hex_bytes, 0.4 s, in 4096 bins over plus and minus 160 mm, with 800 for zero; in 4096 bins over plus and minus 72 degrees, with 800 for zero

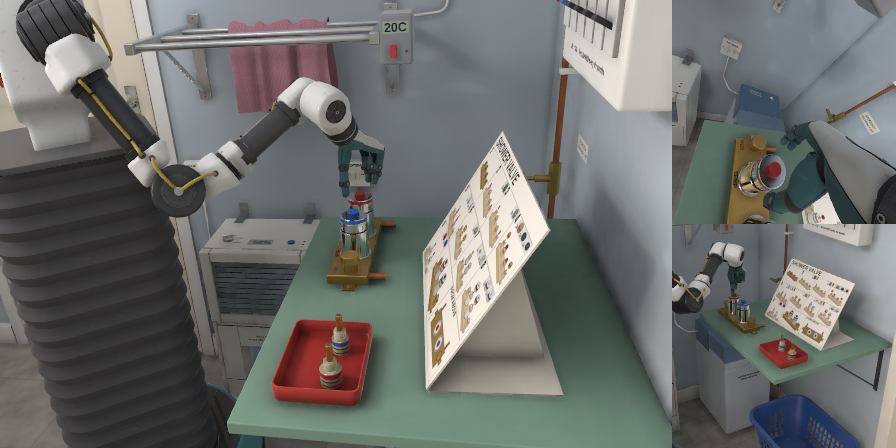R 19 452 1155, 0 100 0, 64 0 77, 74, tips 15 2 124, 24 91 126, 6 90 126, -10 41 59, -22 40 54. Base. Camera 592, -3 43 90, 100 7 0

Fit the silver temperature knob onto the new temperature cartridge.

8017FD5E88008008003E280080F8028047EE8018008008008017F880F80D7F3834800800800
